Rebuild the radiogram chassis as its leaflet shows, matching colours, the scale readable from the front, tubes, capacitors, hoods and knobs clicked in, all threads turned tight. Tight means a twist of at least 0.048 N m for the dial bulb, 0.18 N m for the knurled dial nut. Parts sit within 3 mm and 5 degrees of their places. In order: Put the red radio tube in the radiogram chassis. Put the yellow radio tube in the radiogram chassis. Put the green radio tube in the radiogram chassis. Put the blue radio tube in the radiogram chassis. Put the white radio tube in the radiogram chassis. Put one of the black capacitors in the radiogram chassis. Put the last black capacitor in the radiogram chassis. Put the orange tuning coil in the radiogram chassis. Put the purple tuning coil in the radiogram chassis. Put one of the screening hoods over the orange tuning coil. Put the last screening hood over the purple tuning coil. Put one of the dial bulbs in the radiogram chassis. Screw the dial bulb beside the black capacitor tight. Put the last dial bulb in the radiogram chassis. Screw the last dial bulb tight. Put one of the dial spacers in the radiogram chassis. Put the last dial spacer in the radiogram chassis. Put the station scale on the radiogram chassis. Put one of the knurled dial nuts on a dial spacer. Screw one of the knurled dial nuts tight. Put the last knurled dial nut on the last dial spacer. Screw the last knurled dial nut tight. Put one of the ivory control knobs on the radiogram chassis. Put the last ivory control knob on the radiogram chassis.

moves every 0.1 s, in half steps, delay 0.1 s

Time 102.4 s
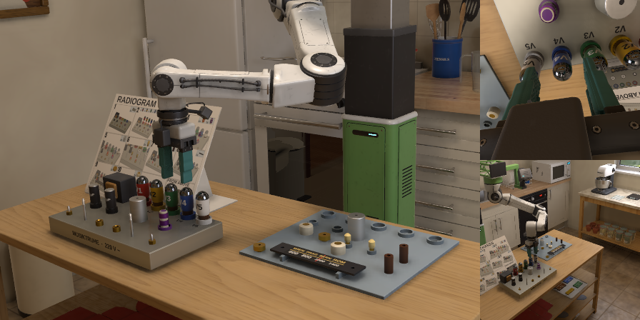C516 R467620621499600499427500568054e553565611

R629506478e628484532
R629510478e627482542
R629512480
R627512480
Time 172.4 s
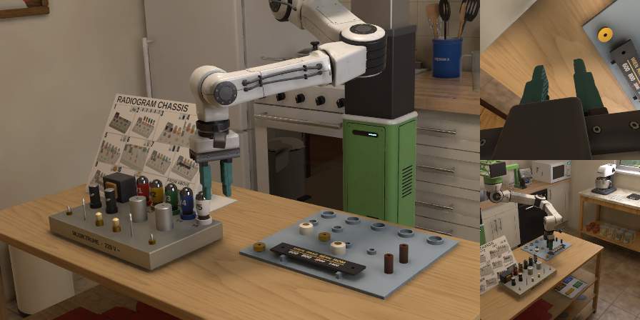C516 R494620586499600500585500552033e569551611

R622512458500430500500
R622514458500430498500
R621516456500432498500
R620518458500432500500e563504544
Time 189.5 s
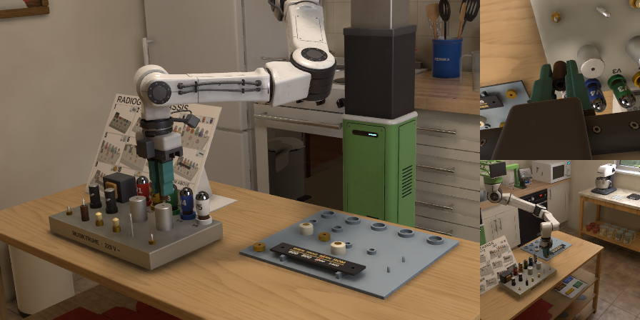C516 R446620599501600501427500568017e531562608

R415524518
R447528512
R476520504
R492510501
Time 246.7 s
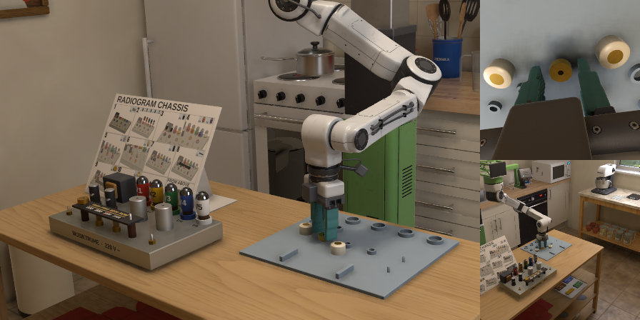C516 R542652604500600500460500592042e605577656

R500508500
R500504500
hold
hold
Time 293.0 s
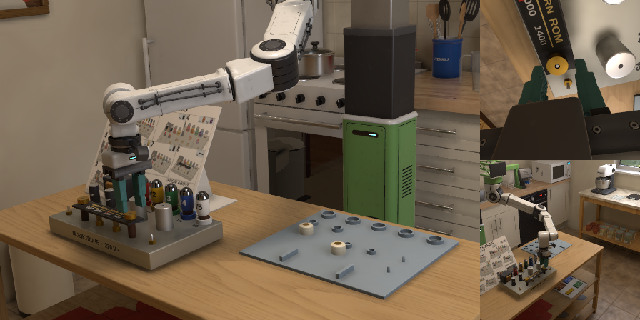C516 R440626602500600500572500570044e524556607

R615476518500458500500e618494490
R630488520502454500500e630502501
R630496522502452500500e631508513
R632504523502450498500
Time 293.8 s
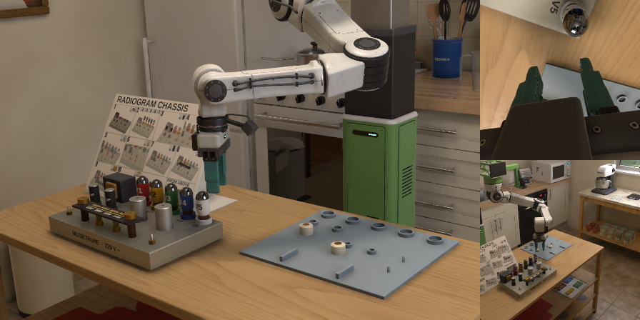C516 R491623610499600500515500599047e577560617

R628532520502454498500e613506577
R625540518502454500500e608506587
R620550520500456500500e599514598
R605564519500460498500
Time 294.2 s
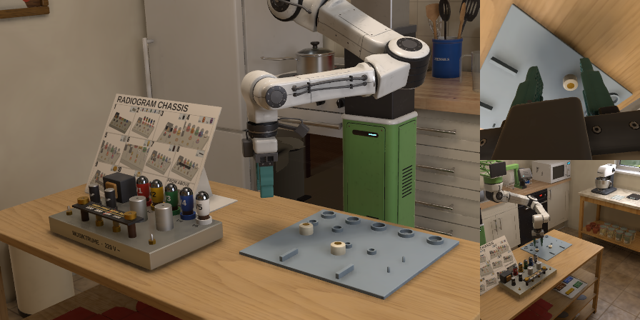C516 R517630613499600500482500598047e599563635

R587574516502468498500
R557570508502480500500
R528556504500490500500
R510534501
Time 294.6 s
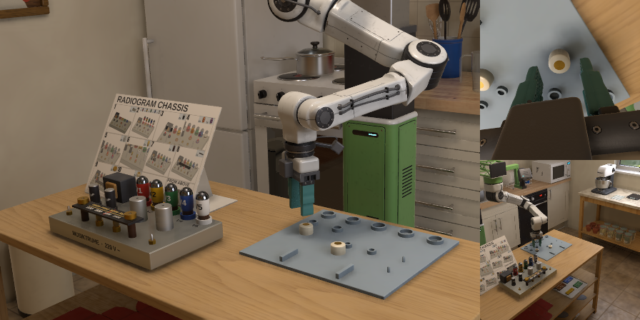C516 R532643616500600500463500593047e607568648

hold
hold
hold
R502514498
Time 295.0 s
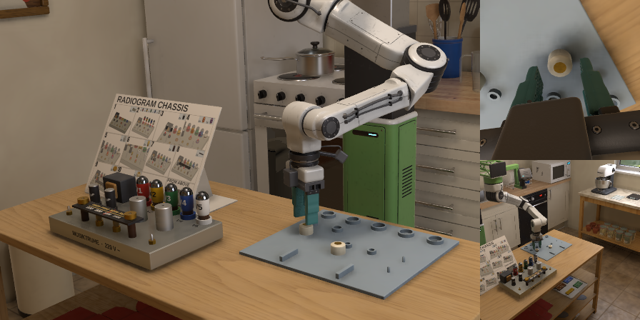C516 R533646616500600500462500592047e607568649

R504528498
R502536500
R500534502500500500477
R500524500
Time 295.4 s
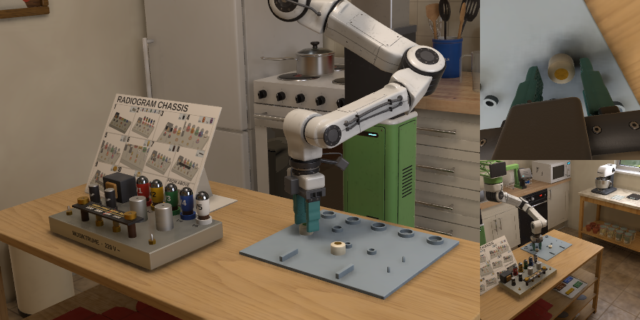C516 R534652616500600500462500592047e606571650

R500512500
hold
hold
R500502500
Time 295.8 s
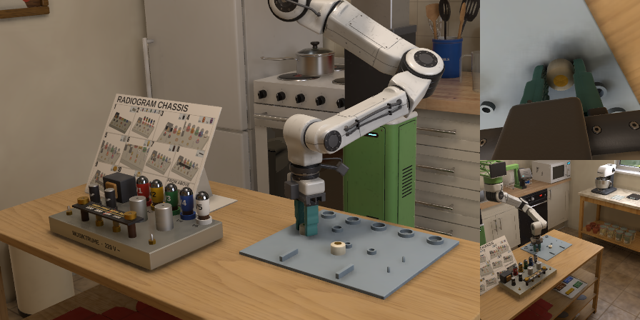C516 R534653616500600500462500592031e605572650

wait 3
R500502500500500500490
hold
hold
R500476500
R494446502
R472418506500498500500
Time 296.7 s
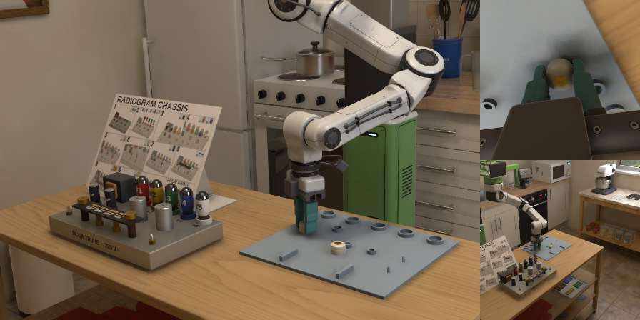C516 R533648616500600500462500592031e606569649

R445406510500494500500
R415412516500492500500
R393426521500490500500
R377444522500490500500
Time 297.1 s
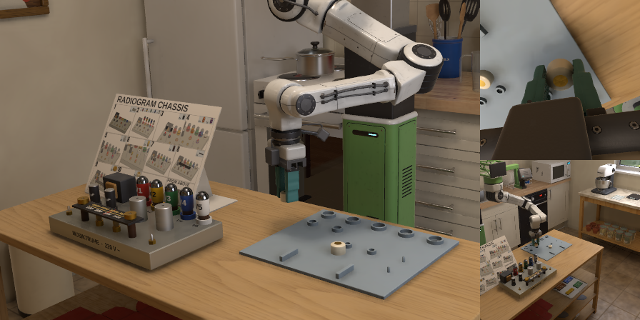C516 R514628620500600500456500590031e598568637

R373454524500490500500e388518415
R371466524500490500500e375516420
R369472525500488500500e367510427
R367478525500488500500e363486427
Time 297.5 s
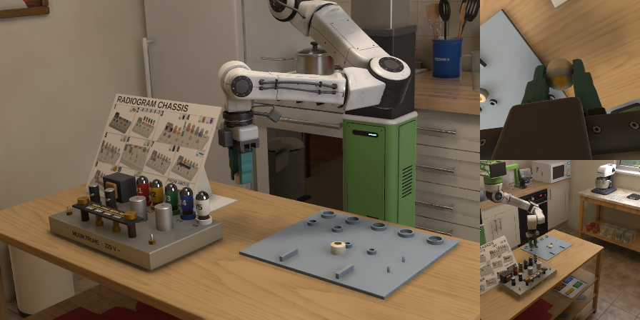C516 R491621624501600500450500587031e573572621

R365482525500488502500e360480441
R365488523500488502500e359490461
R365492525500488502500e358500479
R365496525500490502500e359498489
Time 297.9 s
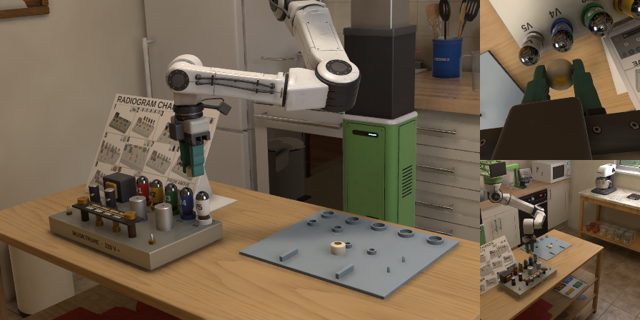C516 R463618629501600500443500582031e543570612

R365500525500490502500e362492499
R365504523500488502500
R365508523498488502500
R365514523498488502500
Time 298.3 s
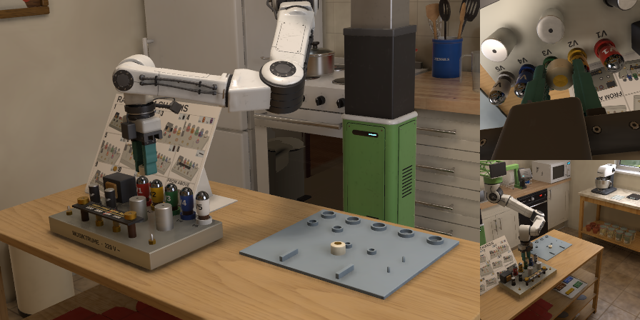C516 R435618634501600501436500577031e515568614

R365520523498488502500e374480538
R367528521500490502500e377478548
R369536521500490502500e382480560
R379548518498490502500e392490571
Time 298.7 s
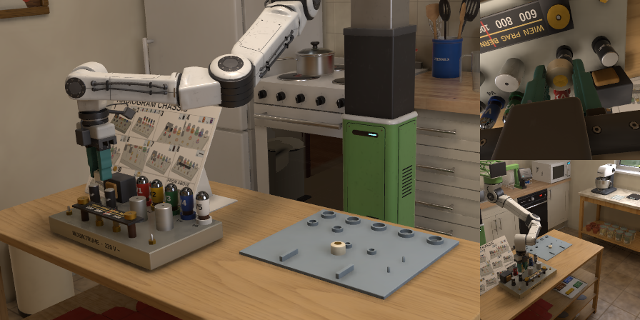C516 R408623640501600501430500572031e488565625

R395558515498490502500
R430564509
R464556502498498502500
R488536497
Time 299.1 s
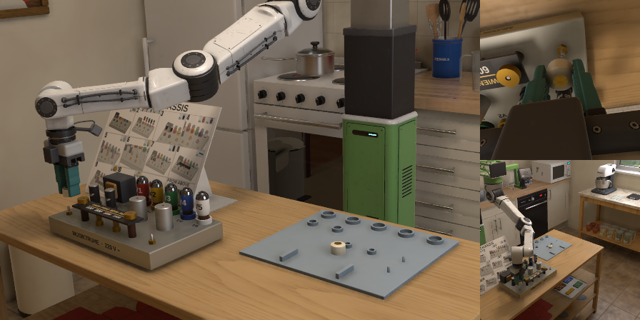C516 R392634643501600500427500568031e473565638

hold
R500504496
hold
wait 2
R500514500
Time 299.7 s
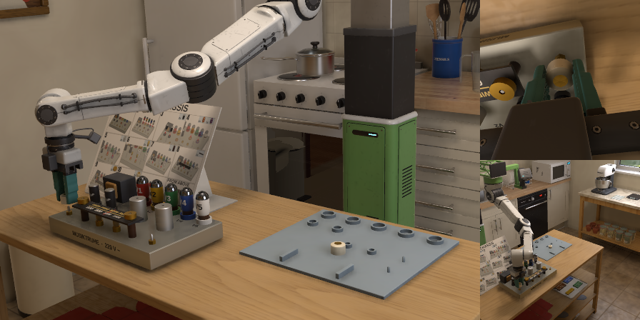C516 R391636642500600500427500568031e473565639

R500524500
R500528500
R500526500
R502528498
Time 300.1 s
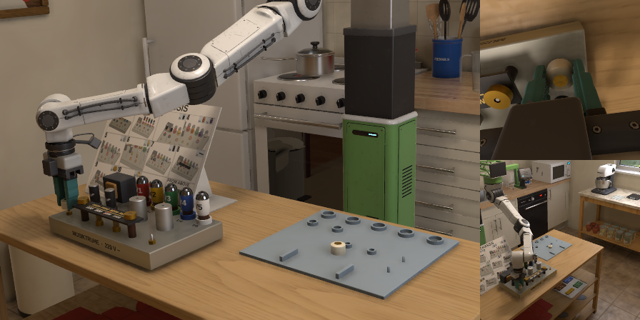C516 R391642643500600500427500568031e472567641

R502524500
R502526500
R504532500
R504534500
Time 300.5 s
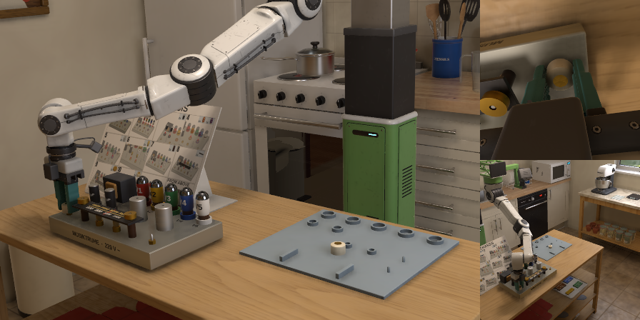C516 R391642643500600500427500569031e472567641

R504532498
R504522498
R502512498
R502504498500498500500
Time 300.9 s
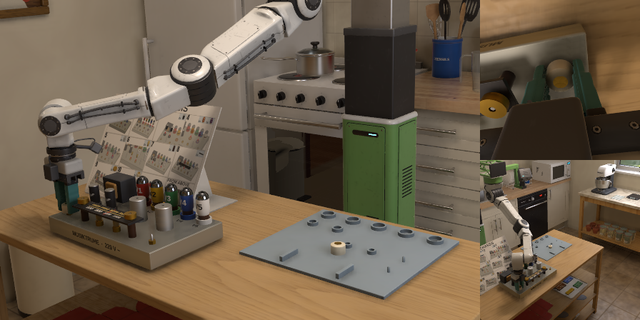C516 R391642643500600500427500569031e473568641

R500498498
R500496498
hold
hold
R500502500
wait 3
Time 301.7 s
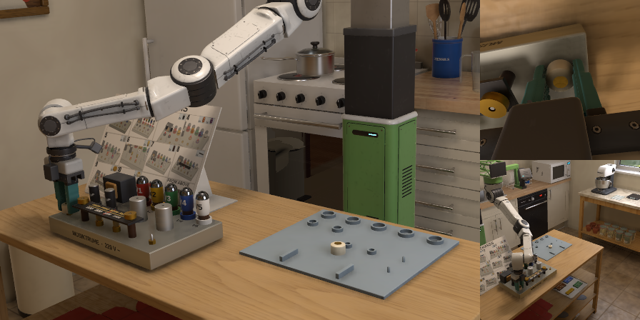C516 R391642643500600500427500568031e473568641

R500498498500500500510
R500496498
hold
R500496498
hold
R500498500
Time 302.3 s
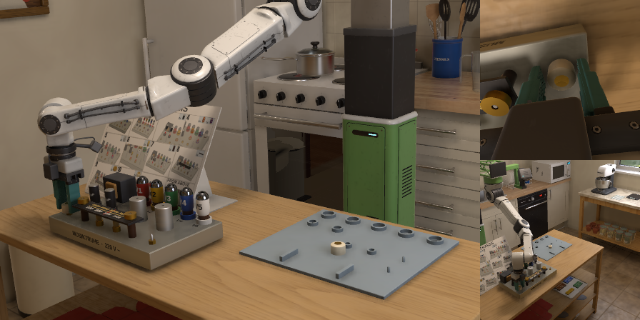C516 R391642642500600500427500568041e473568641

R500476500
R504450498500500500506
R522428493
R545420485
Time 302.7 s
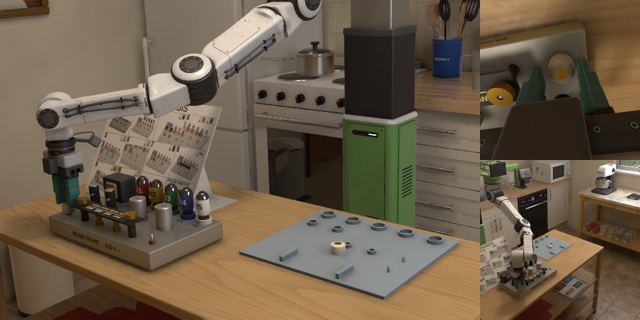C516 R393632642500600500427500568041e476566636

R576428473e572494429
R600444465e591504428
R618464458e608512433
R622476458e615516444
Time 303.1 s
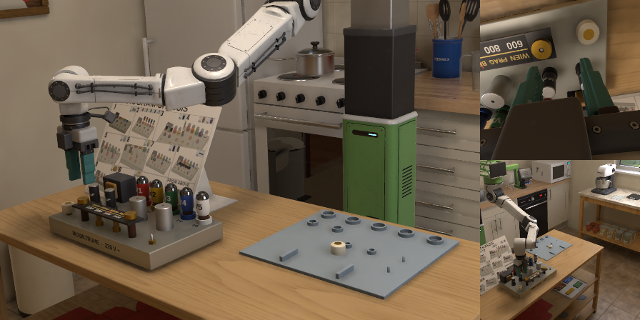C516 R412620635499600500427500568047e494567622

R626486458e617518454
R626494458e618518464
R627500456
R625504456e623502476
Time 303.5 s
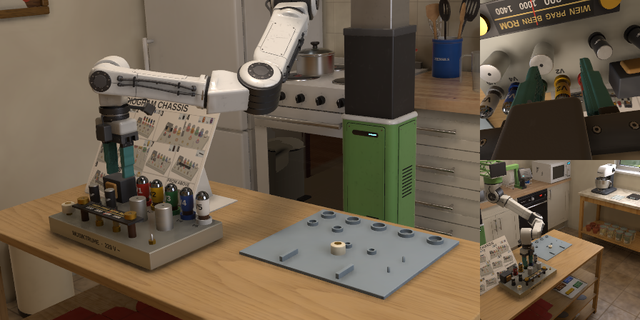C516 R434617627499600500427500568047e519571614

R625508456e625486478
R625510456e625486488
R626514458e627498504
R625516456e625502516
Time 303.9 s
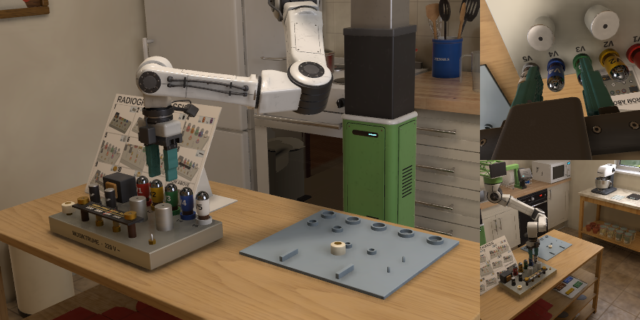C516 R463619617499600500427500568047e545570612

R625518456e622500524
R623520456e618496532
R622522458e613494539
R621524456e607492545
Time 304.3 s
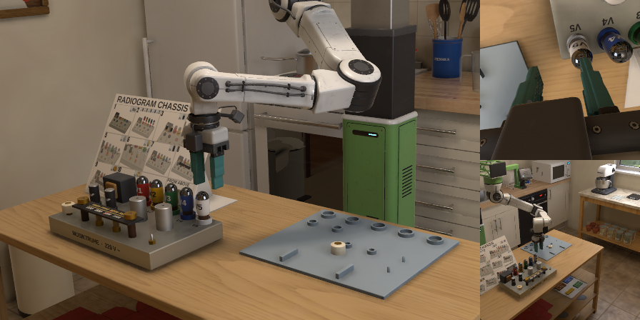C516 R485622609499600500427499568047e570570619

R621526456e599490550
R621528456e592490554
R622532458e584488555
R620536458
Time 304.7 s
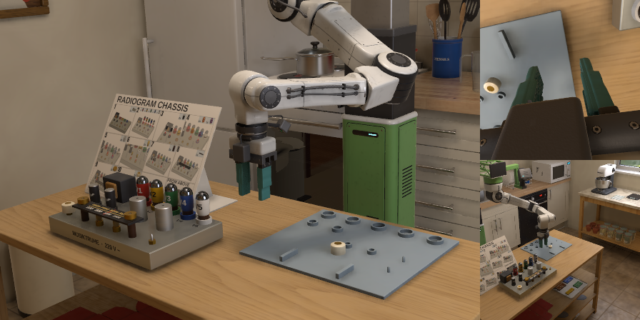C516 R510627600500600500427499568047e590569630

R618540458e562502560
R616544458e550508559
R610552463e539506550
R596558468e529504538
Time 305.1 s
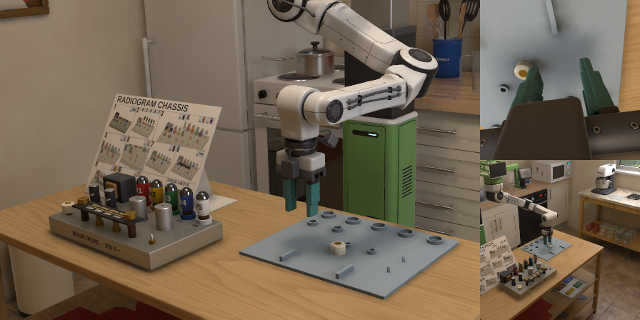C516 R535635591500600500427499568047e601570642

R567554478
R539546485
R516528493
R506512498
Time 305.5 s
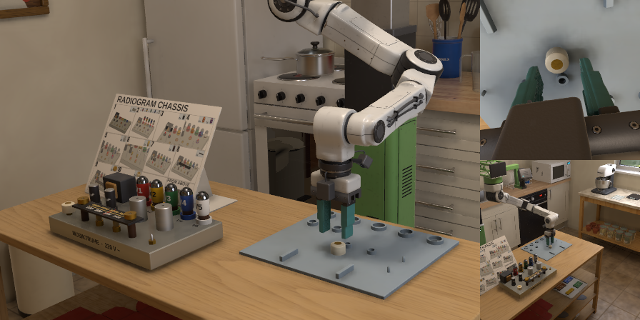C516 R547646587500600501427499568047e602572646

hold
hold
hold
R498514500
R496530500
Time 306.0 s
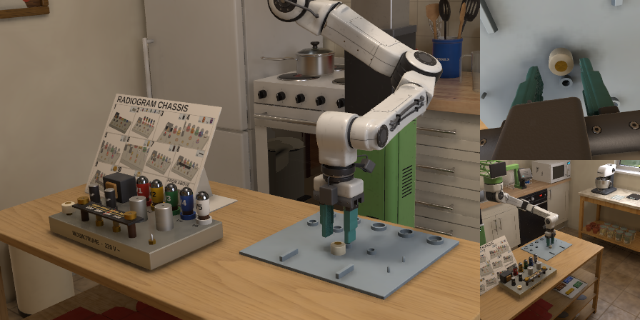C516 R547647586500600500427500568047e602572646

R496538502
R498536502498500500477
R500524500
R500512500
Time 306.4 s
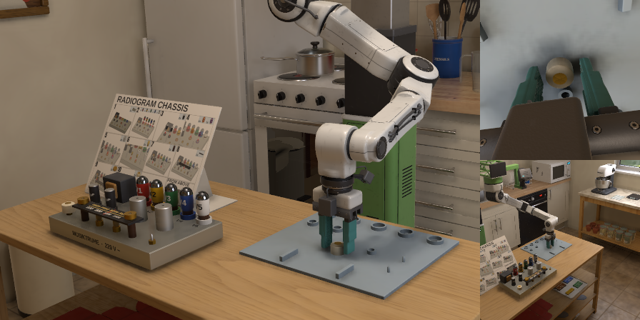C516 R547653587500600500427500568047e601575647

R500504500
hold
hold
hold
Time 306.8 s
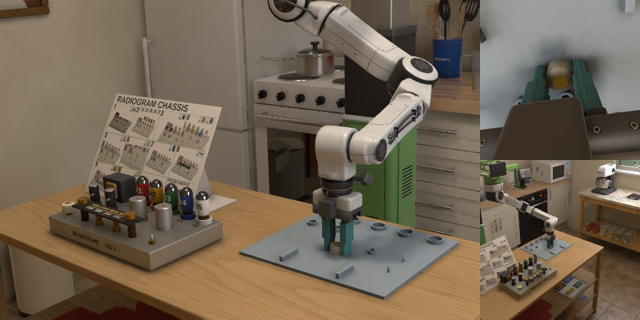C516 R547653587500600499427500568031e601576647

hold
hold
R500502500500500500490
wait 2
R492480501
R478458501
R444446502
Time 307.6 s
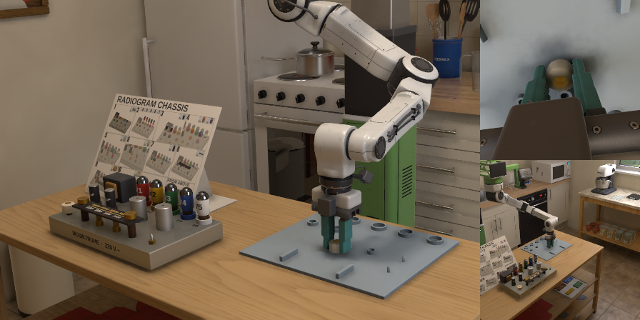C516 R544648587500600499427500568031e601574646

R410448502e468482446
R384454502
R374460504
R368466505
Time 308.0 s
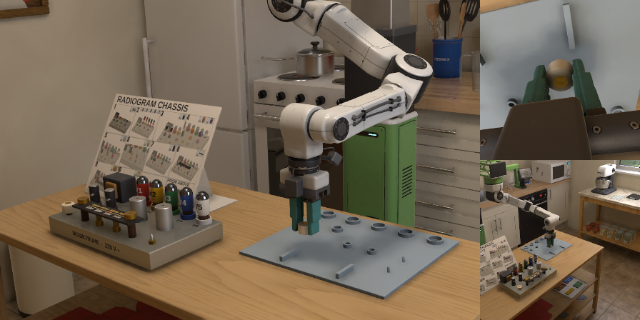C516 R523639587500600500427500568031e591572634

R368470505
R368476505e405494434
R368480505e400490438
R366482503500500500500e392490445
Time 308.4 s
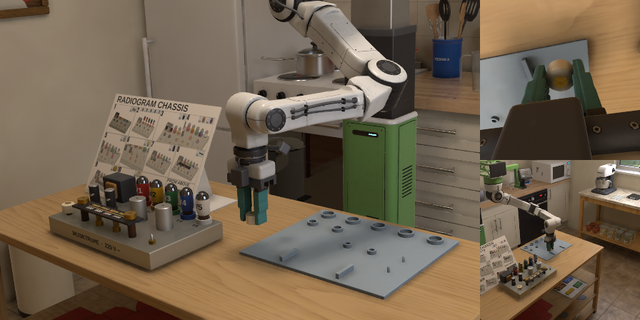C516 R493633588500600500427500568031e572572621

R366486503e387490453
R366492505e383490462
R366496505e380488470
R370504503e380488480
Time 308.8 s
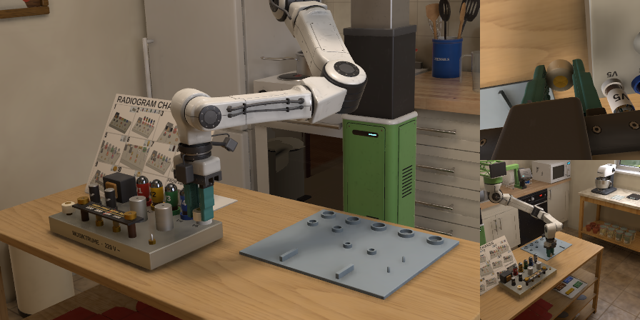C516 R468631589501600500427500568031e547570613

R382512502e387488489
R414524502
R446532500
R478524497
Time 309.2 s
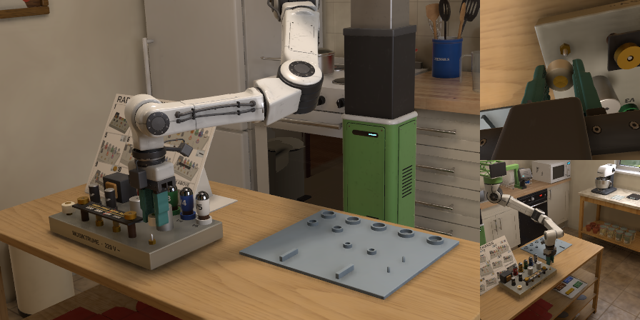C516 R449635590501600500427501568031e528569612

R494510498
hold
hold
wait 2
R500516500
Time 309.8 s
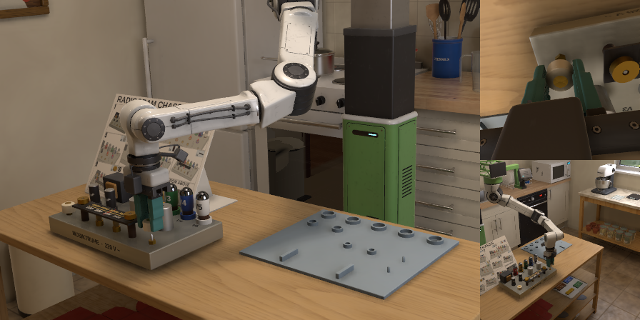C516 R448636589500600500427500568031e527570612

R500528502
R500530502
R500524500
R500524500
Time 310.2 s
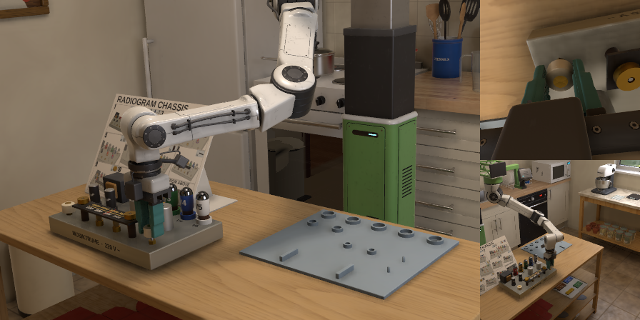C516 R448640590500600500427500568031e527572614

R500524502
R502524502
R502532502
R502534502
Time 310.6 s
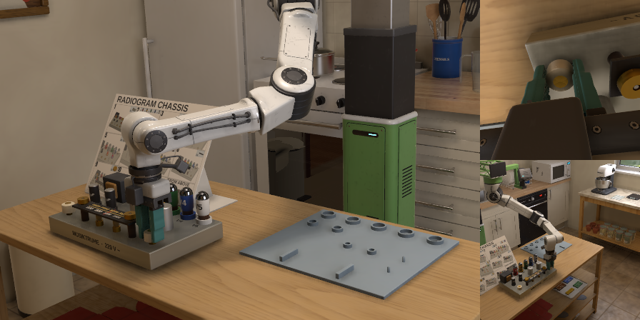C516 R448642590500600500427500568031e526573614

R502530502
R502522502
R502512500
R502504500
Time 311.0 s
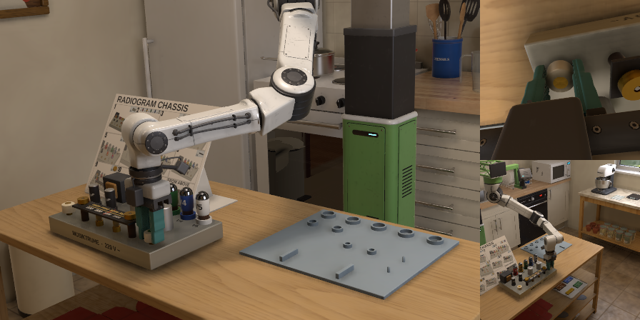C516 R448643590500600500427500568031e526573614

R500498500
R500496500
hold
hold
R500502500
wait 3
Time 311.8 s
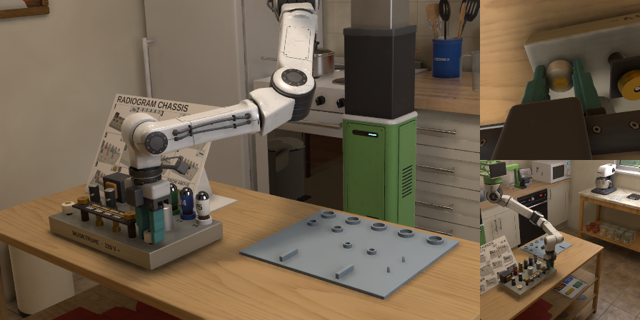C516 R448642590500600500427500568031e526573614

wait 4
R500498500500500500510
R500496500
hold
hold
hold
R500498500
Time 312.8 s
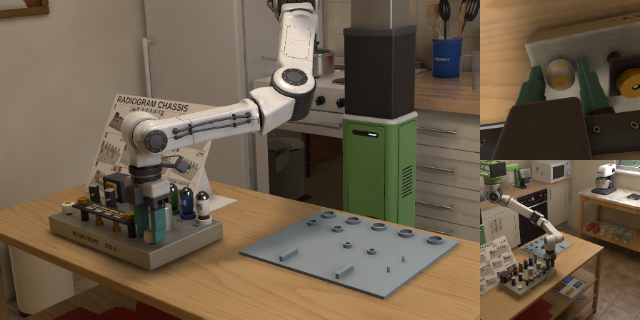C516 R448642590500600500427500568041e527573614

R500480500
R500460500
R502440502
R502426504502500500539
